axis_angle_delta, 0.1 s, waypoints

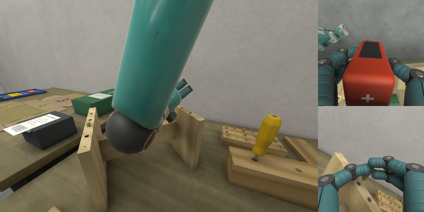R 560 -56 971, 91 -42 0, -32 -70 64, 0, tips 0 -9 130, 12 4 129, -12 7 131. L 167 527 1134, -2 1 -100, 54 84 -1, 35, tips 0 25 144, 12 -27 146, -12 -27 146. Base. Head 0 22. Camera 201 0 1068, 93 0 -38, 0 -100 0

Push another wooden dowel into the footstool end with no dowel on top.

right position: 0.0 0.0 -1.0; rotation: -0.86 0.13 0.50 1.0; thumb: 0.0 0.2 -0.1; index: 0.0 0.1 0.0; middle: 0.0 -0.4 -0.3
left position: 0.0 0.0 0.0; rotation: 0.90 0.43 0.13 0.7; gripper: 2.0; thumb: 0.0 -4.4 -2.7; index: 0.0 3.8 -1.7; middle: 0.0 3.9 -1.8
head: 0.7 0.0
